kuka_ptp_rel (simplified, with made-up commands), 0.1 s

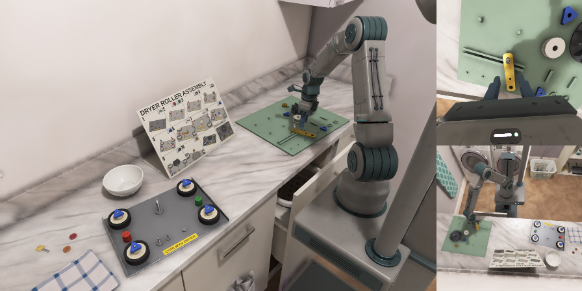R joints 44 31 9 109 -4 38 -49, 459 -286 81, 6 1 -100, 28 -96 0, 39. Torso joints 605. Base. Camera -138 803 821, 60 -55 -59, -70 -72 -4

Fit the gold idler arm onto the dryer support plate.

PTP_REL {A1 -0.09, A2 0.94, A3 -0.15, A4 0.09, A5 -0.15, A6 -1.00, A7 0.05}
